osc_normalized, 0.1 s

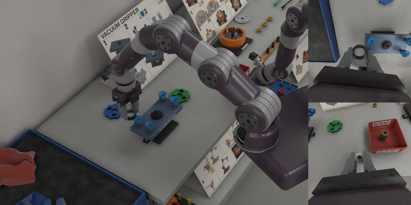R 515 -111 58, 68 36 -64, 47 -88 0, 23. L 499 390 192, 1 1 -100, 23 -97 0, 42. Base. Camera -716 896 1432, 66 -33 -68, -51 -86 -8

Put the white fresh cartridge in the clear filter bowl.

[0.008, 0.134, 0.053, 0.015, -0.004, 0.062, 1.00, 0.000, 0.002, -0.001, 0.000, 0.000, 0.000, 0.30, 0.000, 0.000, 0.000]
